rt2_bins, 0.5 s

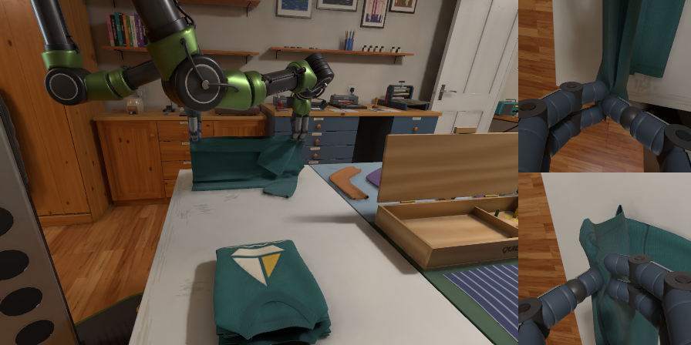R 634 -187 158, 12 20 -97, -53 -82 -23, 0, tips 0 -8 142, 12 8 144, -12 7 144. L 358 -7 158, 12 19 -97, -53 -82 -23, 0, tips 0 6 142, 12 -7 144, -12 -7 144. Base. Camera -39 -719 362, 64 67 -37, 73 -68 3

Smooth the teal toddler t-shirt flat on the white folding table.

0 132 134 131 129 127 128 255 128 128 128 128 128 128 128 128 128 132 134 131 129 127 128 255 128 128 128 128 128 128 128 128 128 128 128 128
